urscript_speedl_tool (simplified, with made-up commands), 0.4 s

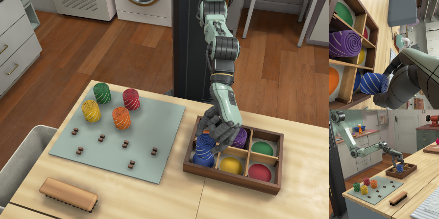R 103 689 464, -56 74 -37, 56 0 -83, 32, tips 20 21 149, 20 89 150, 8 54 75, -14 51 67. Camera 801, -2 76 65, 100 3 0

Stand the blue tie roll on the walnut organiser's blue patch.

speedl(in_tool([0.022, 0.001, 0.027, 0.00, 0.00, 0.00]), a=5)
rq_move(219)
set_thumb([0.000, 0.000, 0.000])
set_index([0.000, 0.000, 0.000])
set_middle([0.000, 0.000, 0.000])
set_ring([0.000, 0.000, 0.000])
